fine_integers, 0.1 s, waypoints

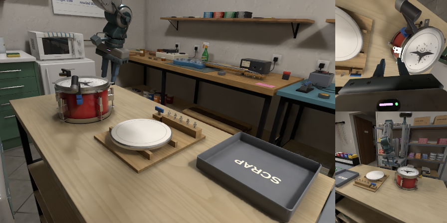R 528 248 198, -8 26 -96, -45 85 27, 34. Base. Camera 198 -491 381, 60 70 -37, 77 -63 6
52781,24837,19835,7402,-30068,-4307,3367,0,0,0

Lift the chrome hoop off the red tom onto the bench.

50461,26740,19835,3442,-30655,-4708,3367,24,6,3
